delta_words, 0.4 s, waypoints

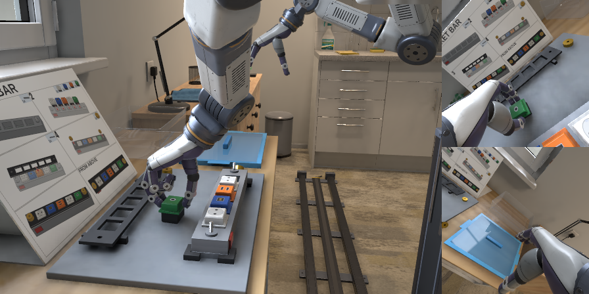R 133 132 1226, 0 100 0, -99 0 14, 96, tips 15 -12 123, 21 106 124, 4 106 125, -13 107 122, -28 104 102. L -88 315 715, 0 100 0, 97 0 -24, 33, tips 15 -23 124, 24 -71 125, 6 -71 125, -10 -40 66, -21 -40 60. Base. Camera 368, 0 28 96, 100 0 0

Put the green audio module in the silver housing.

R right 0 L right 0 close 19t500499500i500503500m500503500r500500500l500500500 B500500500
